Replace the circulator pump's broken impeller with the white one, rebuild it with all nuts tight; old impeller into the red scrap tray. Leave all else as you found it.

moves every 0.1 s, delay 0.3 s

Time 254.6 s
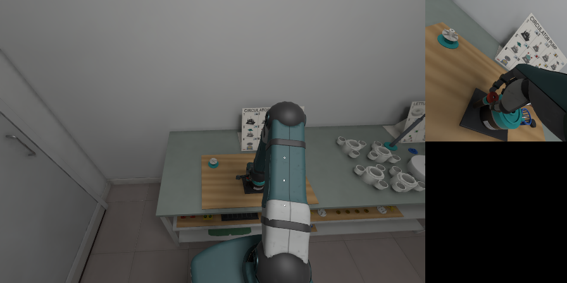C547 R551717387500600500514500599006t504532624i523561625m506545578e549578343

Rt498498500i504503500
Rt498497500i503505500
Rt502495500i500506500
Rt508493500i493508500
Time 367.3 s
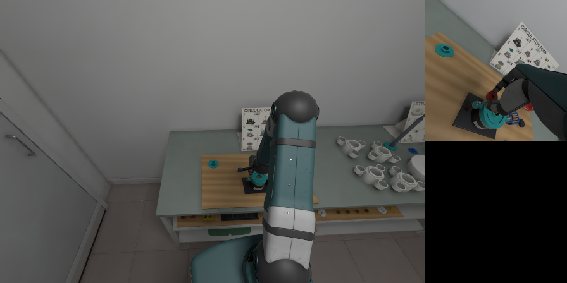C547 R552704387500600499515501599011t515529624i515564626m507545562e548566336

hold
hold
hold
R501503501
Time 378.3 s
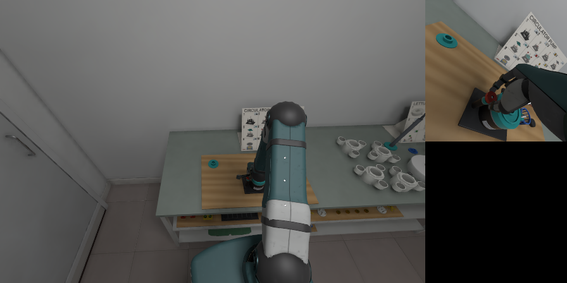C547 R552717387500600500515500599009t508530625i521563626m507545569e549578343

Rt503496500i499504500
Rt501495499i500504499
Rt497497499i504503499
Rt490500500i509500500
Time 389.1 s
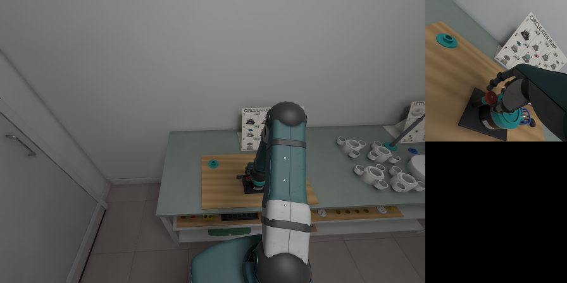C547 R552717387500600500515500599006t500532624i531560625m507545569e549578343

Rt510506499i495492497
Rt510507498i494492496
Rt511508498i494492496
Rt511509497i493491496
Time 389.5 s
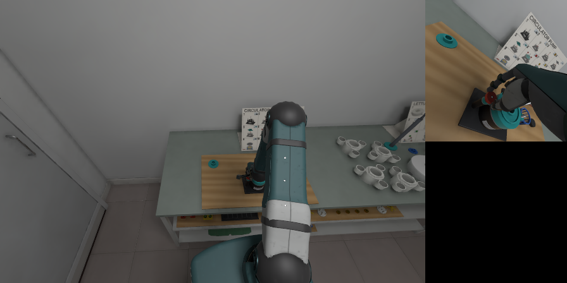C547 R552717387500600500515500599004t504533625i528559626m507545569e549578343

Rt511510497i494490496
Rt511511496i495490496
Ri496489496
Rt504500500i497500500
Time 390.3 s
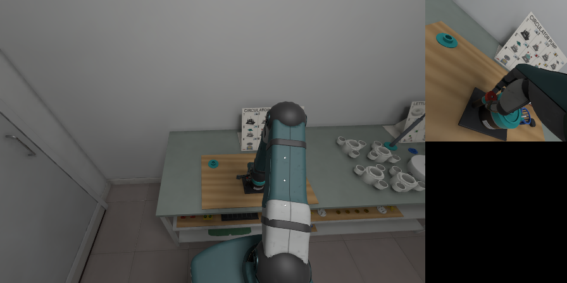C547 R552717387500600500515500599012t515528625i515565626m507545569e549578343

Rt487503500i512497500
Rt485507500i513493500
Rt490508499i509492499
Rt499510499i502491499
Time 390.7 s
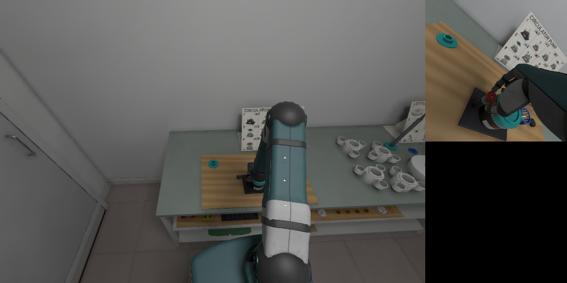C547 R552717387500600500515500599017t511525625i520568626m507545569e549578343

Rt507512499i496489498
Rt509512499i493488497
Rt510507499i494491497
Rt510506499
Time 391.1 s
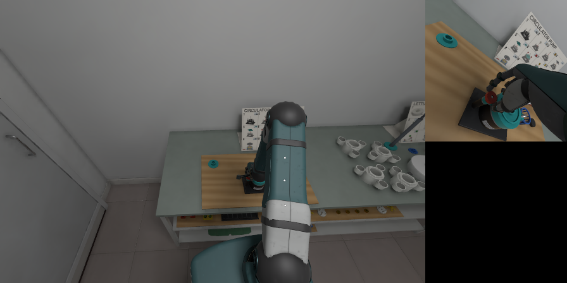C547 R552717387500600500515500599003t501534624i530559625m507545569e549578343

Rt511506499i495492497
Rt511507498i494492496
Rt511508498i493492496
Rt512509497i493491496
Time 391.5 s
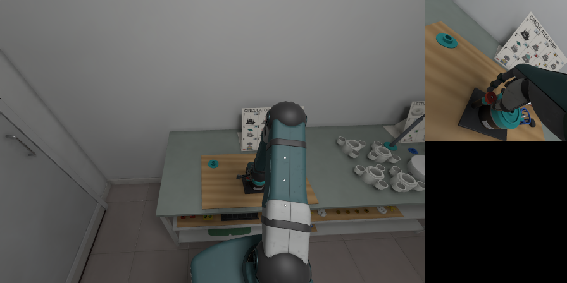C547 R552717387500600500515500599004t503534624i528559626m507545569e549578343

Rt511510497i494490497
Rt510511497i495489497
hold
Rt503510497i499490497
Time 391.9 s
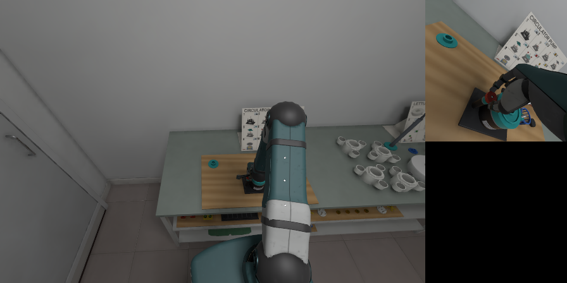C547 R552717387500600500515500599009t510530625i521563626m507545569e549578343

Rt502502499i500498499
Rt501496499i500504499
Rt501496500i500505500
hold
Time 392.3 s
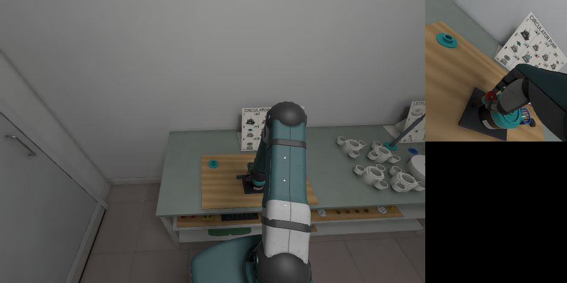C547 R552717387500600500515500599011t514529625i515564626m507545569e549578343

hold
hold
hold
Rm500500502
hold
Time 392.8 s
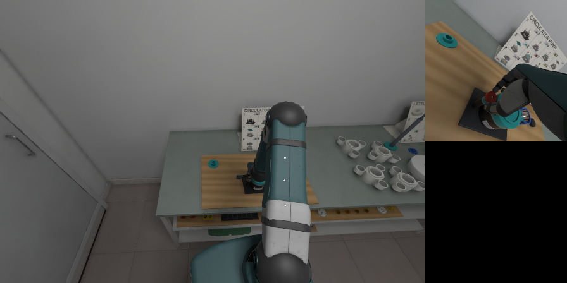C547 R552717387500600500515500599018t515524625i515569626m507545570e549578343

hold
R499502500t500499500i500501500m500500502
R499503500
hold
Rm500500502
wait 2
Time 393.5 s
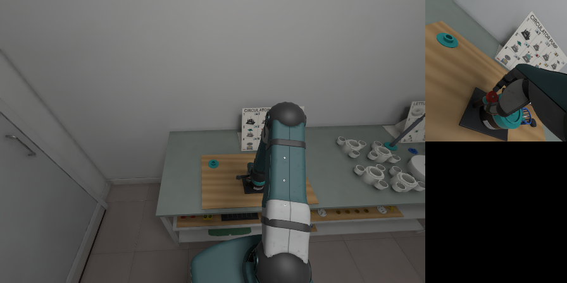C547 R552718387500600500515500599019t515524625i515570626m507545572e549578343

Rt500506500i500493500m499499501
hold
Rt500506500i500493500
Rt500501500i500495500
Rt500506498i501492498m500500499
Rt501512496i502487495m500500497
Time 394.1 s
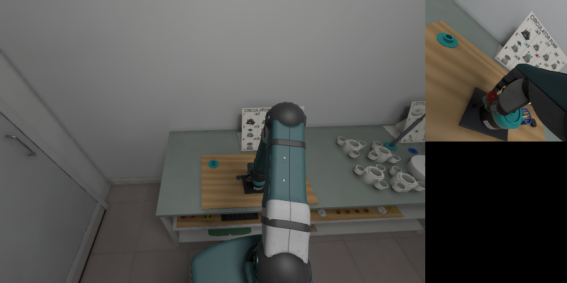C547 R552718387500600500515500599012t515527625i515565626m506544574e549578343

R500501500500500500500t502517495i503483494
Rm500500497
Rm500500497
Rm500500497
Rm500500497
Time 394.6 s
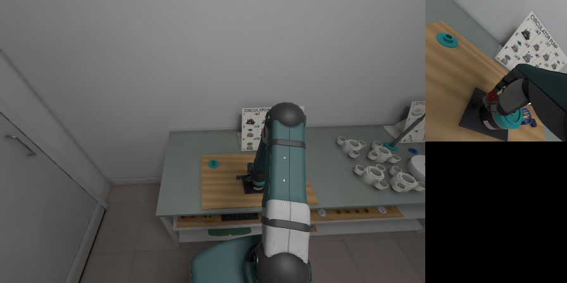C547 R552718387500600500515500599010t515528624i516563625m506544572e549578343

hold
Rm500500497
Rt501508498i501492498m500500502
Rt500496500i500504500m500500504
Rt498495500i502505500m500500505
Rt493497500i507503500m500500504
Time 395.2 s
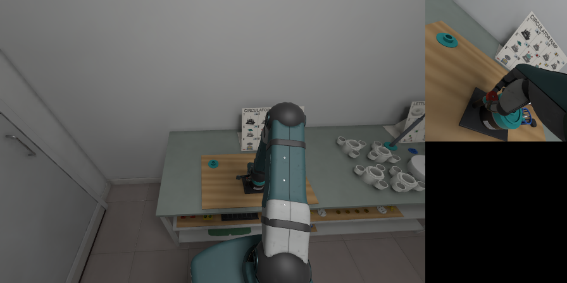C547 R552718387500600500515500599010t515528624i516563626m506544567e549579343

Rt488502500i512498500
Rt485507500i513493500m500501502
Rt490508500i509492500m500501502
Rt499510500i501490499
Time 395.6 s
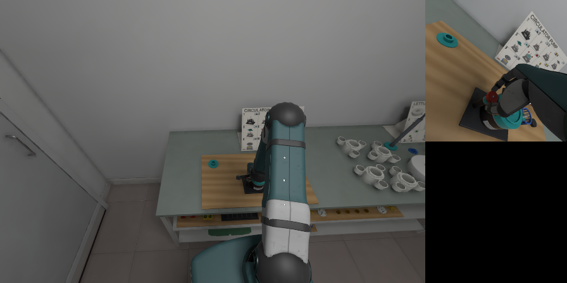C547 R552718387500600500515500599016t511525624i520567626m506544572e549579343

Rt509514499i494486497
Rt513516497i491484494m500500501
Rt515510499i493488496
Ri493488495
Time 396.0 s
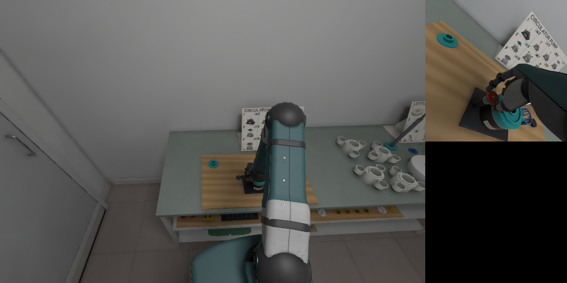C547 R552718387500600500515500599003t501533625i530558625m506545574e549579343

Rt514510498
Rt514512496i493488494m500500501
Rt514514495i493487493
Rt514515495i493486494
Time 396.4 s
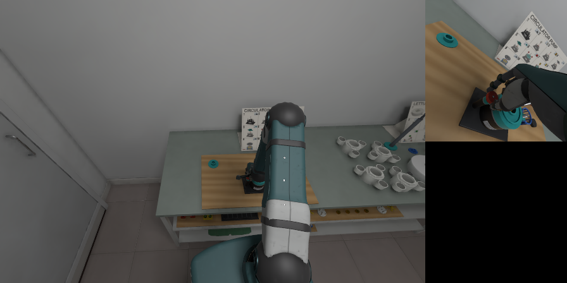C547 R552718387500600500515500599004t504532625i528558626m506545575e549579343

Rt513516495i494485494
Rt512517494
hold
Rt503499499i498501500
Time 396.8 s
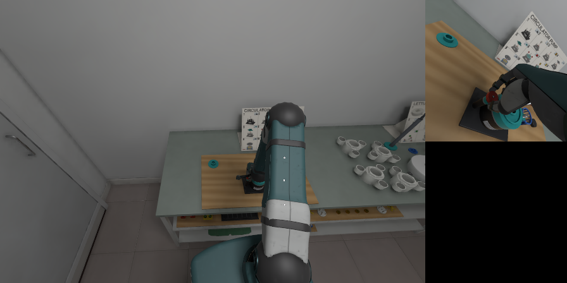C547 R552718387500600500515500599009t510529625i521562626m506545576e549579343

Rt501496500i498504500
Rt500496500i499505500
Rt496497500i504503500
Rt489501500i510500500
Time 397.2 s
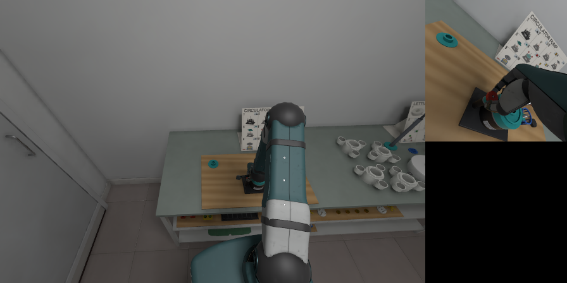C547 R552718387500600500515500599012t516527625i516564626m506545576e549579343

Rt484505500i514495500
Rt486508500i513493500
Rt495510500i506491499
Rt505513499i497488497
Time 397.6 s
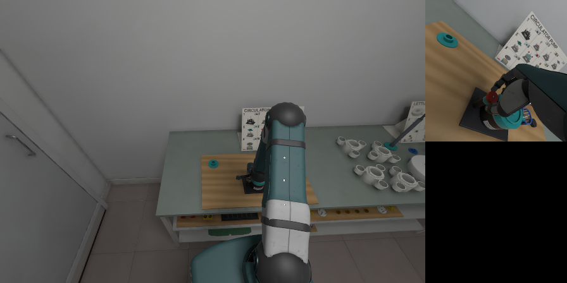C547 R552718387500600500515500599016t510525625i522567626m506545576e549579343

Rt512516498i491484495
Rt514510499
Rt514509499i493488496
Rt514510498i494488495
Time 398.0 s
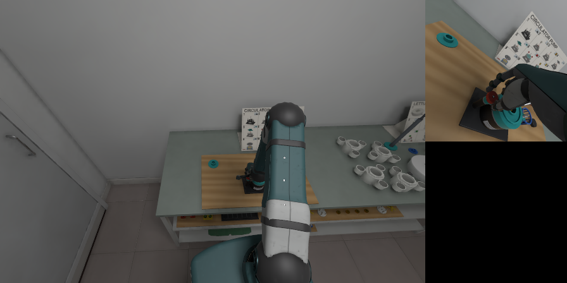C547 R552718387500600500515500599002t501534625i530557625m506545576e549579343

Rt514512496i494488494
Ri493487494
Rt513515495
Rt513516494i495485494
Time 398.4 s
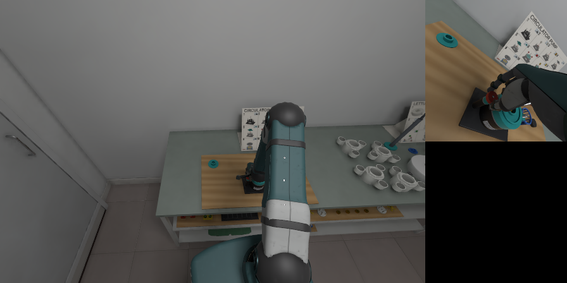C547 R552718387500600500515500599005t506531625i527559626m506545576e549578343

Ri496484494
Rt510518494
Rt504500500i497501500
Rt501498500i499503500
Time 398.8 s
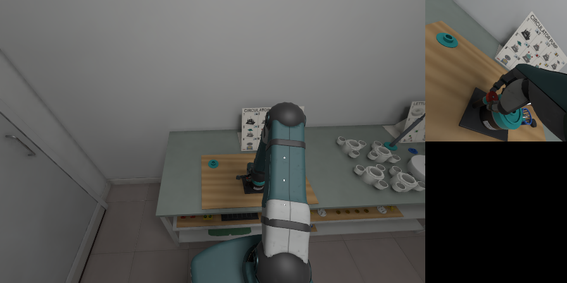C547 R552718387500600500515500599010t512529625i520562626m506545576e549579343

Rt500496500i499505500
Rt498497499i502503499
Rt492499500i508501500
Rt486503500i514497500
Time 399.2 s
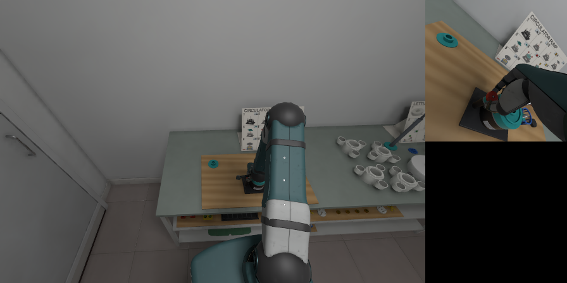C547 R552718387500600500515500599013t516527625i515565626m506545576e549579343

Rt484507500i514493500
Rt491509500i509492500
Rt501512499i500489498
Rt510515498i493485496
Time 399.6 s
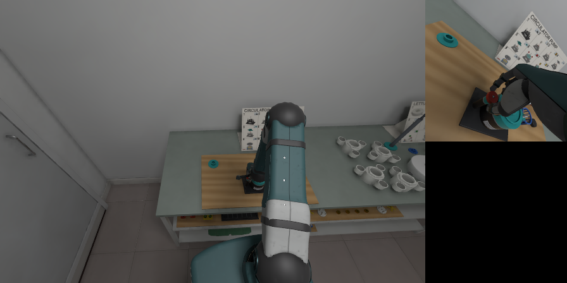C547 R552718387500600500515500599015t506526625i526565626m506545576e549579343

Rt513515497i491484494
Rt514509499i493488496
Ri493489495
Rt515510498i493488495
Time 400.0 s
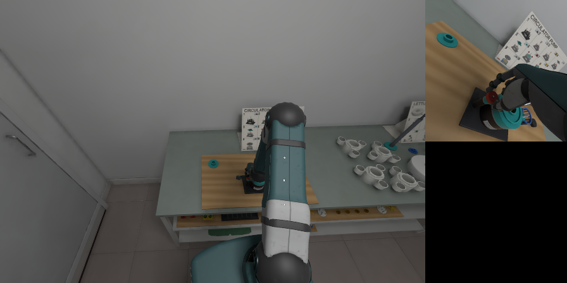C547 R552718387500600500515500599001t502535624i530557625m506545576e549579343

Rt514512496i493488494
Rt514514495i493487494
Ri493486494
Rt513517494
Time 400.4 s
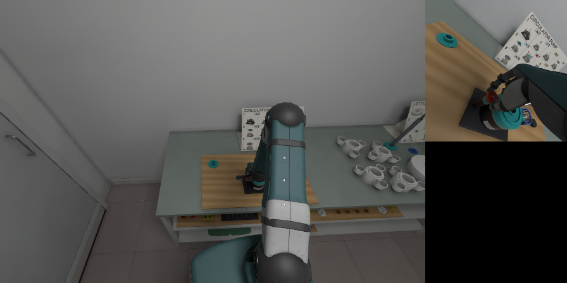C547 R552718387500600500515500599005t506531625i526559626m506545576e549579343

Ri497484494
hold
Rt503499500i498502500
Rt501496500i498505500
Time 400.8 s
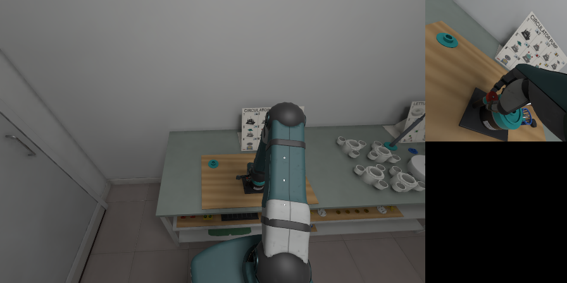C547 R552718387500600500515500599010t513528625i518562626m506545576e549579343

Rt500496500i500505500
Rt494498499i505502499
Rt488501500i512499500
Rt484506500i515494500
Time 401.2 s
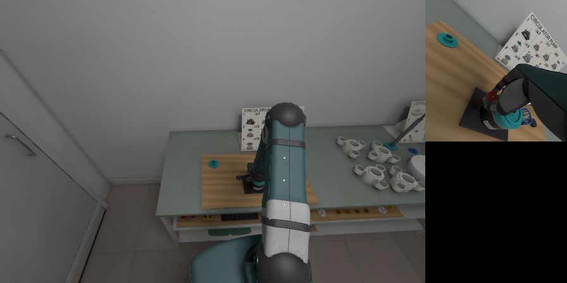C547 R552718387500600500515500599014t517526625i515566626m506545576e549579343

Rt488508500i512492500
Rt496510499i503490499
Rt507514499i495487497
Rt512516498i491484495
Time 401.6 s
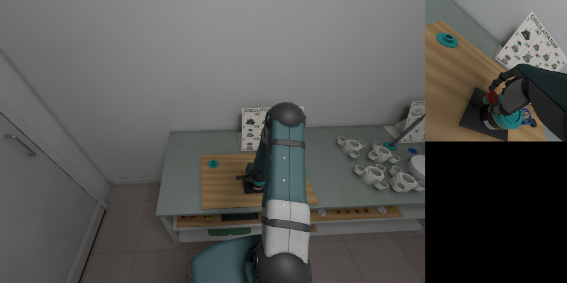C547 R552718387500600500515500599012t503527625i529564626m506545576e549579343

Rt514510499i492488496
hold
R500500500t514510498i493488495
Rt514512496
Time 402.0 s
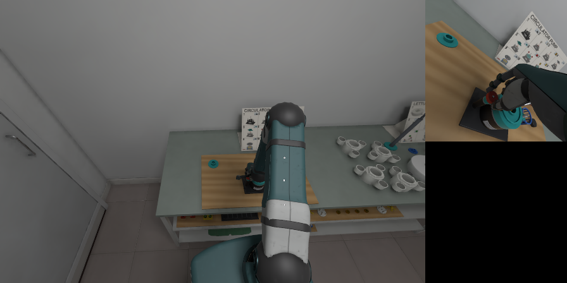C547 R552718387500600500515500599001t502535625i529557625m506545576e549579343

Ri494487494
Rt514515495i494486494
Rt513516494i494485493
Rt512517494
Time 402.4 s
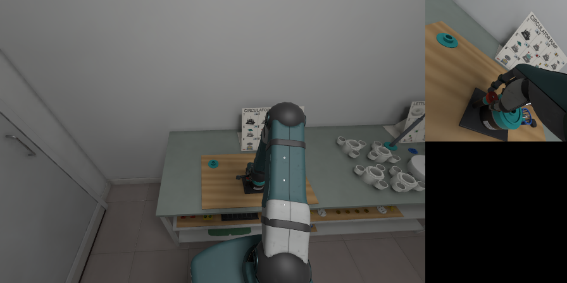C547 R552718387500600500515500599006t506531625i525559626m506545576e549578343

Rt510518494i498483494
Rt503500500i497501500
Rt502497500i498504500
Rt501495500i499504500
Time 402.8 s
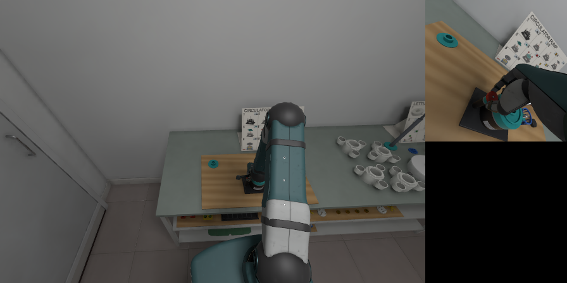C547 R552718387500600500515500599010t514529625i517563626m506545576e549579343

Rt497497499i503503499
Rt490500500i509500500
Rt484505500i514496500
Rt485508500i514493500
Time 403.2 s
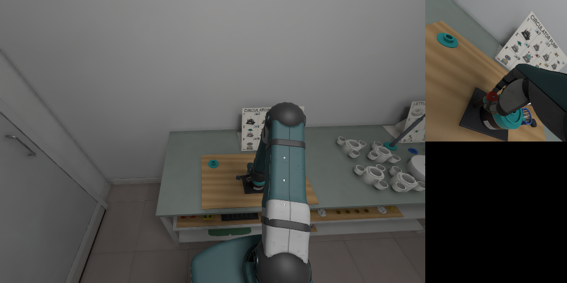C547 R552718387500600500515500599016t517525625i515566626m506545576e549579343

Rt492509499i507492499
Rt503512499i498489498
Rt511515498i492485496
Rt513515498i492484495
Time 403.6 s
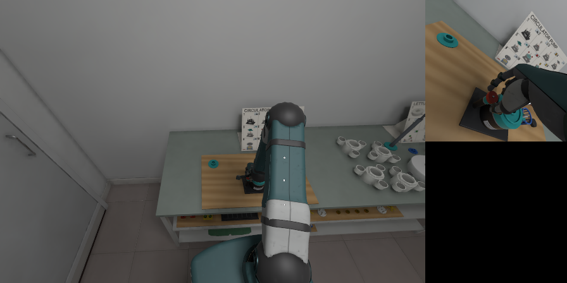C547 R552718387500600500515500599009t500529625i530562626m506545576e549579343

Rt514509499i493488496
Rt515509498
Rt515510497i493488494
Rt514512496i494487494
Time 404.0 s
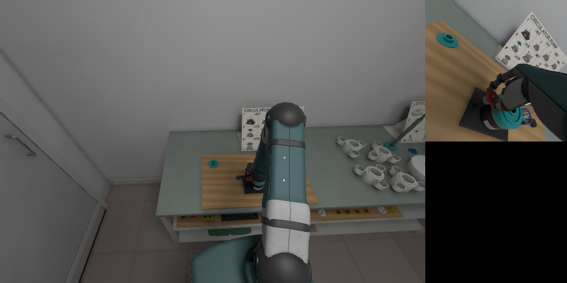C547 R552718387500600500515500599001t502535624i529557626m506545576e549578343

Rt514514495i494487493
Rt513516495i494486494
Rt513517495i495485494
Ri497484494
